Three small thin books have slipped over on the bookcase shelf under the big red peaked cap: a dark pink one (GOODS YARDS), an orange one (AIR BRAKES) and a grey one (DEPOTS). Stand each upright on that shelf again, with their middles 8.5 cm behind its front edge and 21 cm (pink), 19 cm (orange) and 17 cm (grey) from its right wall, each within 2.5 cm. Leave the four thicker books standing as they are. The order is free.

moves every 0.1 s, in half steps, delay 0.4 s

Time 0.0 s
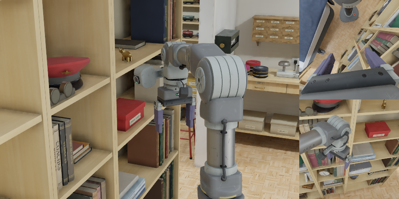C518 R516622560500600500408500460094e536559478

hold
R483506508501504510500
R457516523503510525500
R433524539506514537500
R420528550509518545500
R418528551509520547500
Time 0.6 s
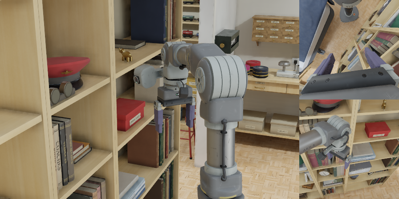C518 R515622560499600500408499460094e536559478

R418528551509522547500
R418526551509524547500
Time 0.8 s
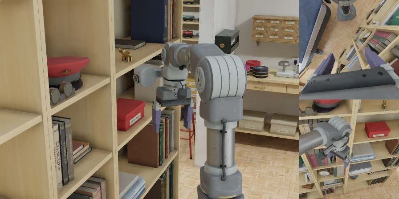C518 R511624562490600501407492463094e536560479

R418524551509524547500
R420522552511526547500
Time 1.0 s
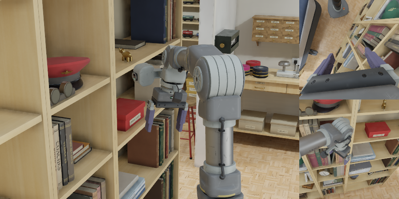C518 R504627566478597505407481468094e535560482

R422520552511526545500
R422518552511528545500
